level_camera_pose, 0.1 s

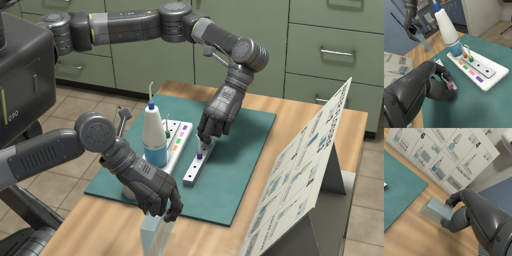R -99 846 862, 0 100 0, 96 0 -28, 28, tips 15 23 124, 23 67 125, 6 67 125, -10 43 56, -22 42 51. L 9 906 1191, -21 98 1, 49 10 87, 20, tips 15 -29 125, 24 -65 126, 6 -64 126, -10 -40 66, -21 -39 60. Base. Camera 954, -2 60 80, 100 4 0
R475712465500600500596500472028t500500500i500500500m500500500r500500500l500500500 L502727548479598501549510587020t500500500i500500500m500500500r500500500l500500500 B500500500

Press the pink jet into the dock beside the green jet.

R475712465500600500596500472013t501515496i499493499m500493497r500499500 L502727548479598501549510587018t500497500i500503500m500503500
